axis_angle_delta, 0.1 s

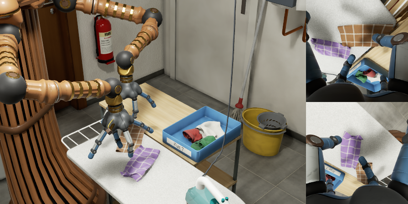R 604 -265 1023, 11 -2 -99, -79 60 -10, 70, tips 0 -69 179, 146 0 157, 0 20 179, -146 0 157. L 537 -35 1023, 7 -9 -99, -82 57 -12, 70, tips 0 70 179, 139 0 161, 0 -20 179, -138 0 162. Base. Camera 1269 -1575 2124, -32 80 -52, 93 36 -2

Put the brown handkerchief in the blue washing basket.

right position: 0.4 0.9 0.4; rotation: 0.03 0.10 -0.99 9.1; gripper: 7.0; thumb: 0.0 0.0 0.0; index: 0.0 0.0 0.0; middle: 0.0 0.0 0.0; ring: 0.0 0.0 0.0
left position: -0.1 -0.1 0.3; rotation: 0.17 0.07 -0.98 5.7; gripper: 7.0; thumb: 0.0 0.0 0.0; index: 0.1 0.0 -0.1; middle: 0.0 0.0 0.0; ring: -0.2 0.0 -0.1
base: 0.0 0.0 0.0
